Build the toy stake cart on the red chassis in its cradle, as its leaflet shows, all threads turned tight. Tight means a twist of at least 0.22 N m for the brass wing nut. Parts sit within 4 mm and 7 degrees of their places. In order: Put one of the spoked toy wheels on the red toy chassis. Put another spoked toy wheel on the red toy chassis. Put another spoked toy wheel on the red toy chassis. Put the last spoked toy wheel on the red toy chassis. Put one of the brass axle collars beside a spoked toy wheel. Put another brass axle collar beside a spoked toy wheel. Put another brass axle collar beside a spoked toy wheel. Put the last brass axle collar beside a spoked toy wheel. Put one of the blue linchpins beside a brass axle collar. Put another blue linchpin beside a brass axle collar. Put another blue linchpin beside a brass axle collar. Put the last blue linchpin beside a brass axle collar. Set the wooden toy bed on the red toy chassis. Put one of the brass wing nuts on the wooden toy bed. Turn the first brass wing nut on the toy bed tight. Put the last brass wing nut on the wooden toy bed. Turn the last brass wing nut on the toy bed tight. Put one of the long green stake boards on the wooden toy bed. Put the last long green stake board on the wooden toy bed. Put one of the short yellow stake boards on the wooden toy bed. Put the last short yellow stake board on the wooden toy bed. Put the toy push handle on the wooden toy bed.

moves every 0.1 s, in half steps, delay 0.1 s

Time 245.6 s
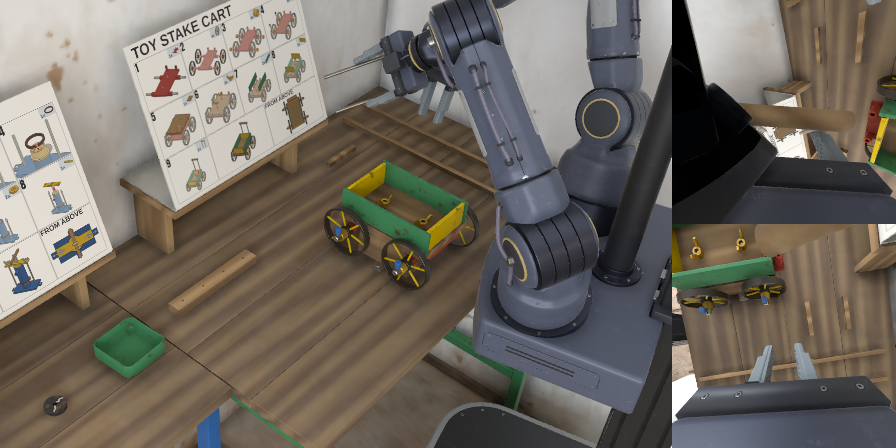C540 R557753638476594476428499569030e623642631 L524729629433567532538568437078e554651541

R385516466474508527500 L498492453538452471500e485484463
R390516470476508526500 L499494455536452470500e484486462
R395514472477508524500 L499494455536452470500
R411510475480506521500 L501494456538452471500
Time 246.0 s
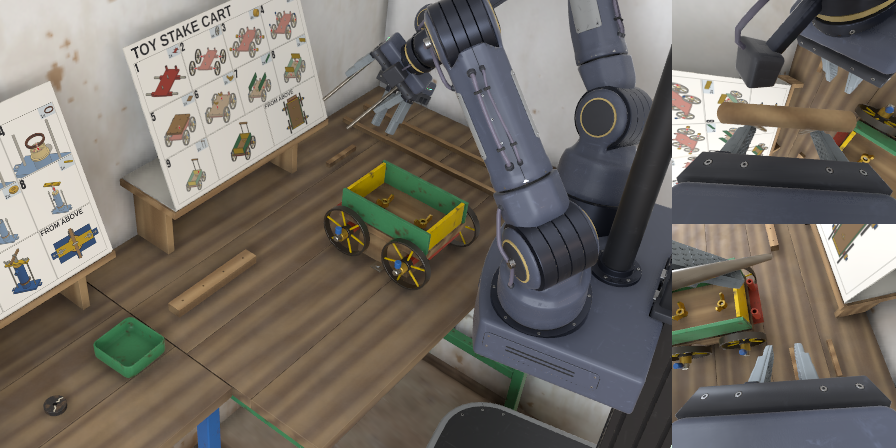C540 R533757632458582462432499573030e613654642 L523727619438573529569568476078e551648534

R435506481485504518500 L499494455538452471500
R456504487492504512500 L501496456538452469500
R474502491494502506500 L500502458537452468500
R487500493497502503500 L499512460537452468500
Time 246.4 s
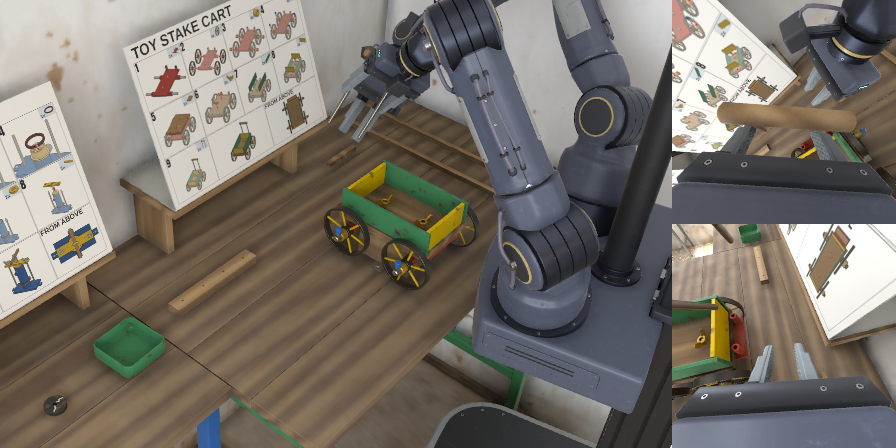C540 R518759628448572454434500575030e607665649 L523727611444578529583552520078e550644525

L501524462538452469500
L501540466538454471500
L499554472535456472500
L500558481528464476500
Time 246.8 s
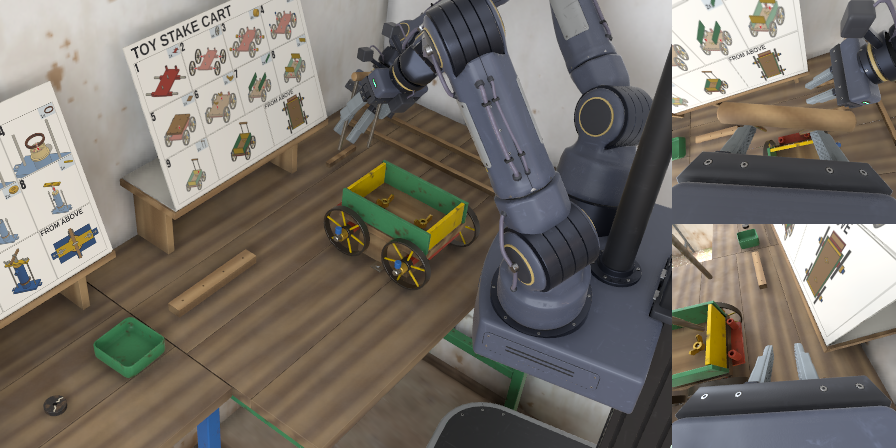C540 R516759628446571454435500576030e606666650 L523732603452581533578523559078e549642518

L503554486521472482500
L503542491514482490500e488512515
L502526494508490494500
L501510496503496497500
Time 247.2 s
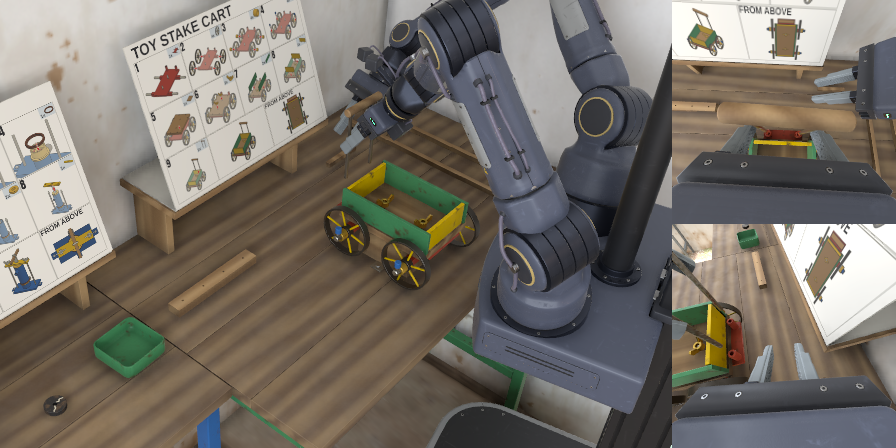C540 R516759628446571454435500576030e606666650 L523743600455582536565502576078e548643520

hold
L501498498
hold
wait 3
L501502496
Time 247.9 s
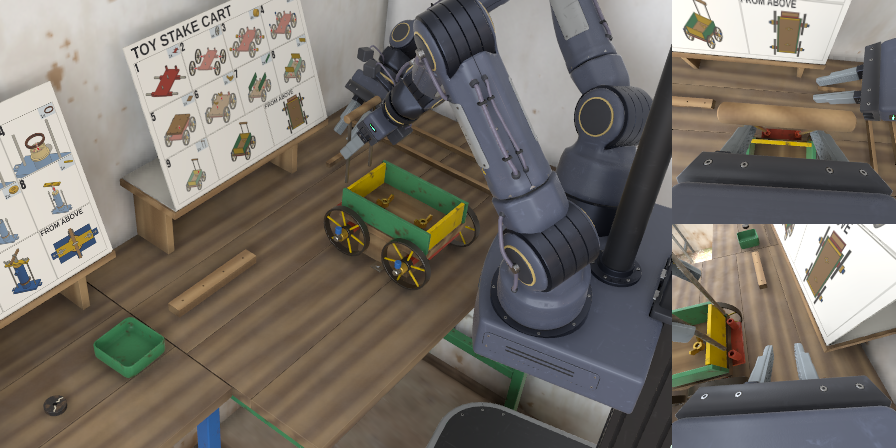C540 R516759628446571454435500576030e606666650 L523745600456582536564500577078e547644521

L501504498
L501508498
L503508499
L503510497497500501500
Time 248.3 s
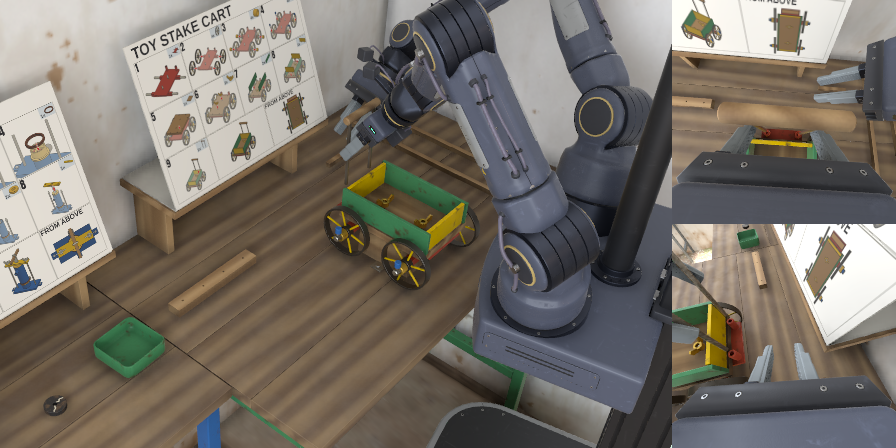C540 R516759628446571454435500576030e606666650 L522746600456582536564500577078e547644522

L501510496
L501510498
L501510498
L501510496
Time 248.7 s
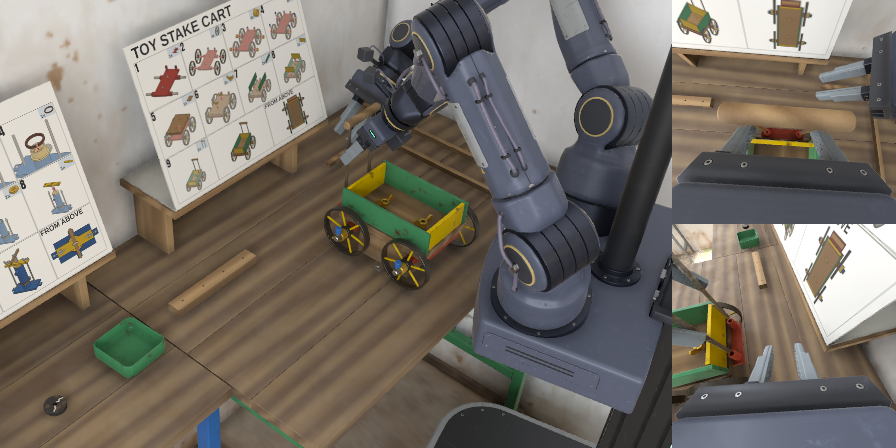C540 R516759628446571454435500576030e606666650 L523749601456582535564501577078e546645524

L501510496
L503508499
L503510499
L501510496
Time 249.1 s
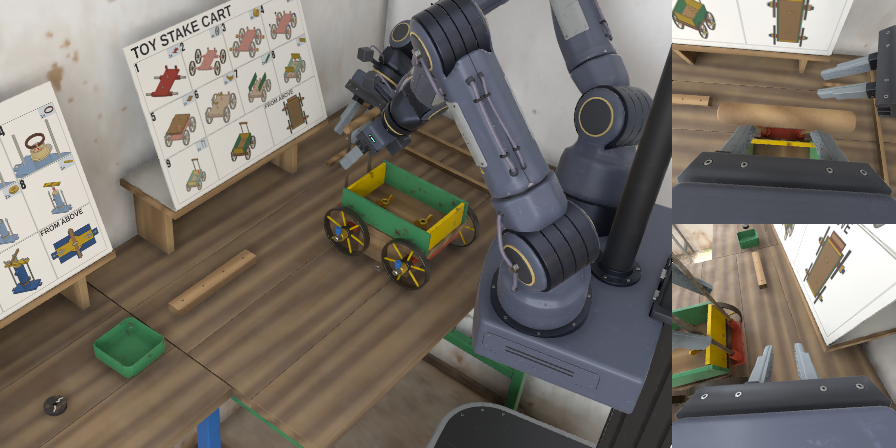C540 R516759628446571454435500576030e606666650 L523751601456582535563501577078e546646525

L501510496
L501510498500500500500
L501510498
L501510498
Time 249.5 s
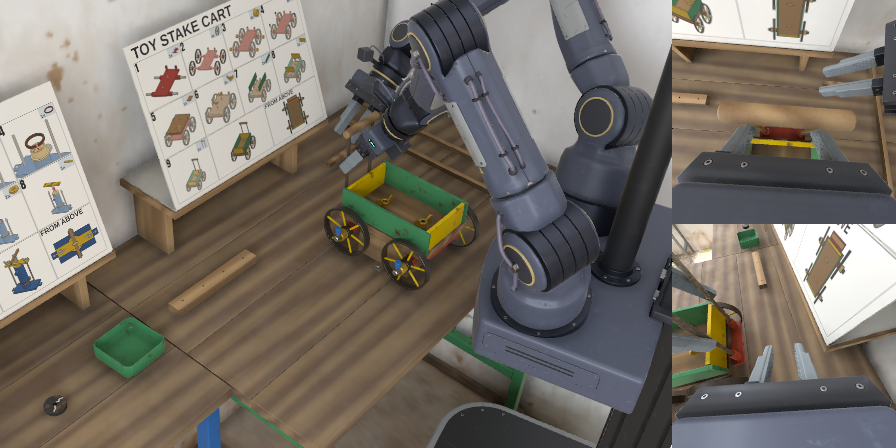C540 R516759628446571454435500576030e606666650 L523754600456583535563501577078e546647527

L501508496
L501510496
L501510498
L501510498
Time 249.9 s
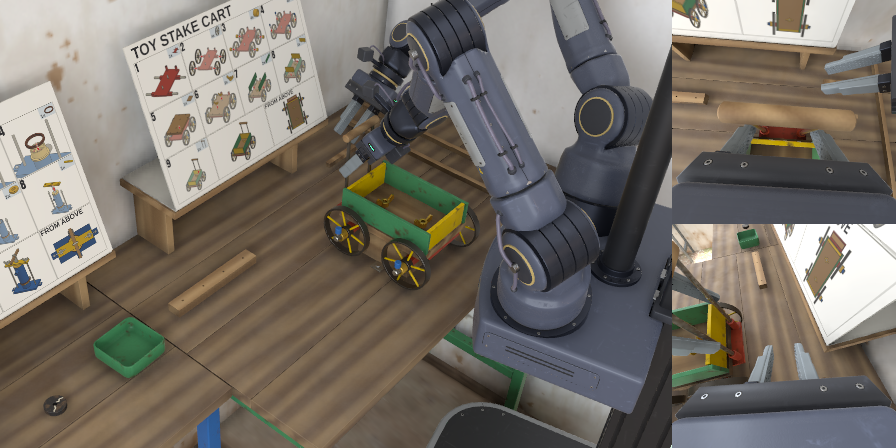C540 R516759628446571454435500576030e606666650 L523756600456582535564501577078e545648528

L501508498
L501506496
L499504496
hold
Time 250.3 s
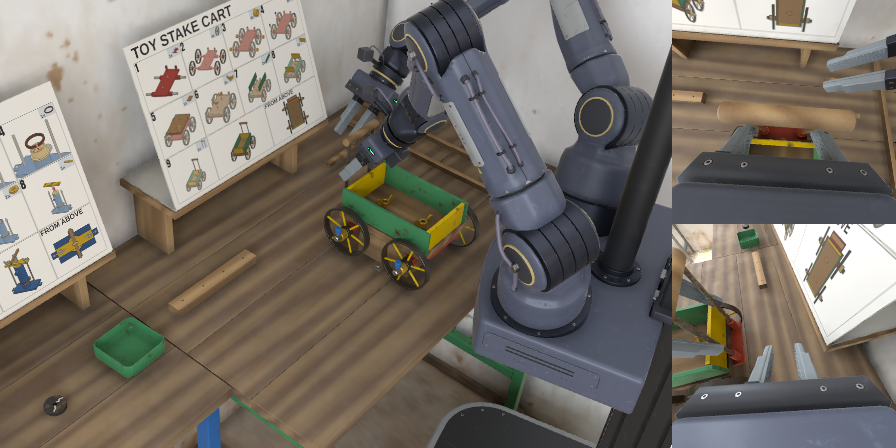C540 R516759628446571454435500576030e606666650 L523758600456582535563501577078e545649530

hold
R501498498 L501502498
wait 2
L501498498
hold
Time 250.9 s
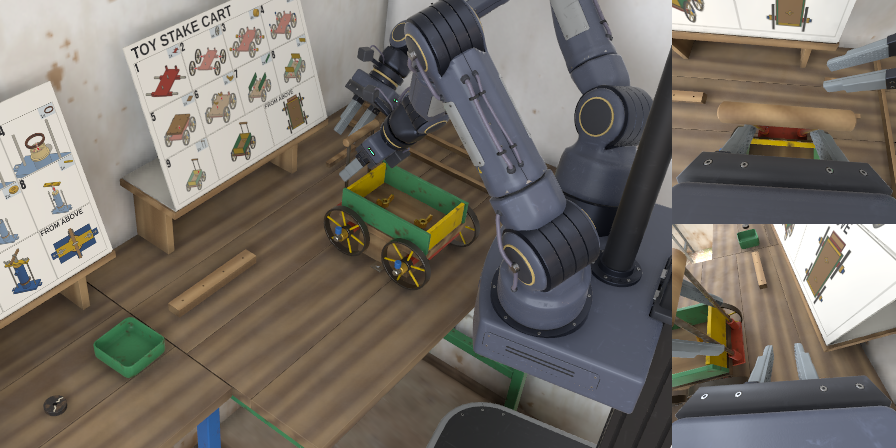C540 R516759628446571454435500576030e606666650 L523758600455582535563502577078e545650530

hold
hold
L501498498500500500515
hold
hold
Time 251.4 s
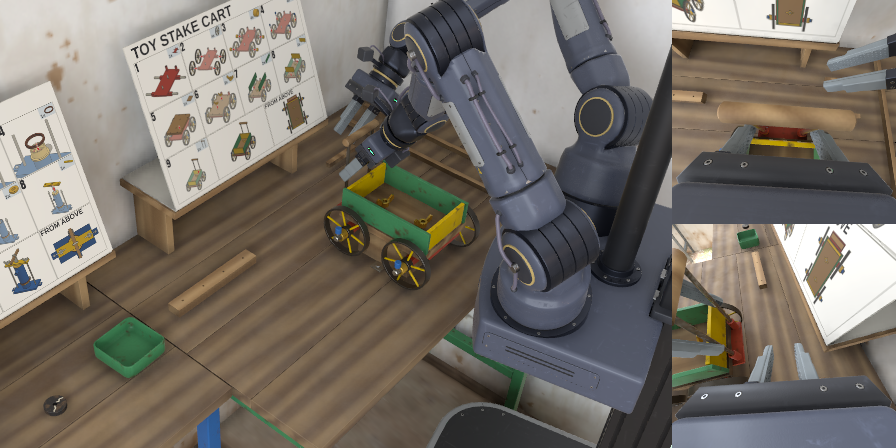C540 R516759628446571454435500576030e606666650 L523758600456583535563502577078e545649530

hold
hold
hold
R508492496500500500540 L504496495
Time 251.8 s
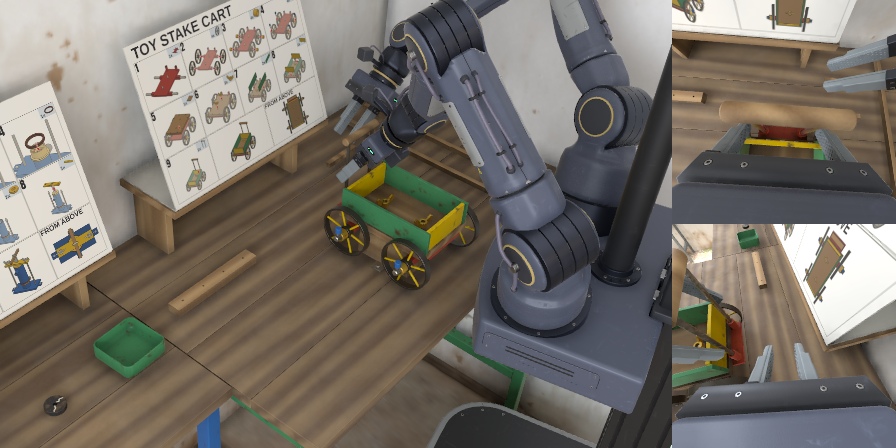C540 R516759628446571454435500576030e606666650 L523758601456583535563502577093e545649530

R521478495 L510486491
R539460492 L515470480
R558440493 L518452466
R570428499 L508448446
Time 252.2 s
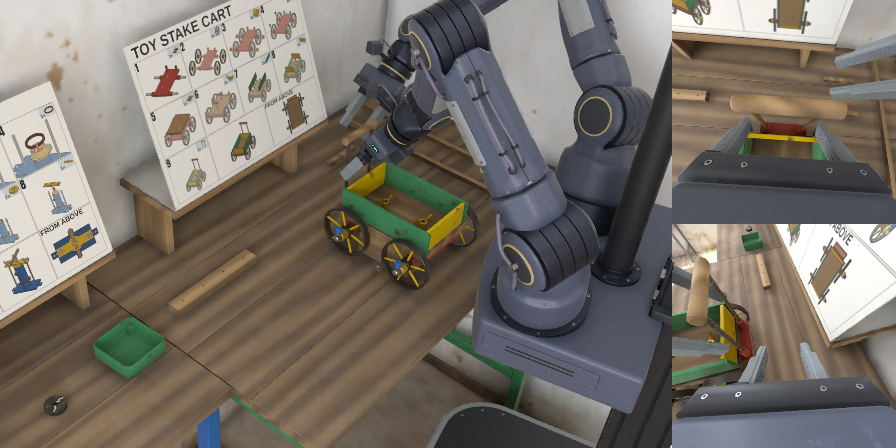C540 R521754627446571454435500576054e611662649 L525754598456583535563502577093e546647527

R571422516 L485458423
R550436539500498500500 L461474406
R508466562 L451480398
R474492574 L447480397
